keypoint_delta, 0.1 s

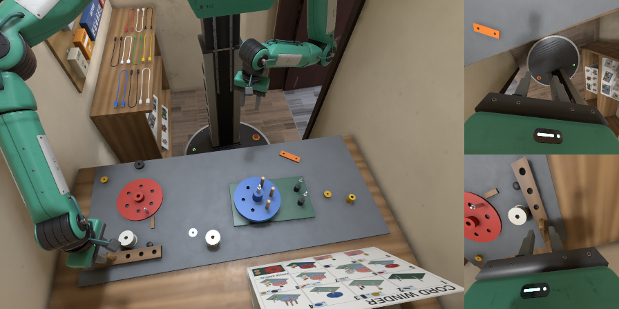R -359 743 165, 0 100 0, -1 0 -100, 30. L 67 670 668, 0 100 0, -94 0 34, 44. Base. Camera 851, 0 83 56, 100 0 0

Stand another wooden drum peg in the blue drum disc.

R500514500 L500500500500500500500500500 B500500500
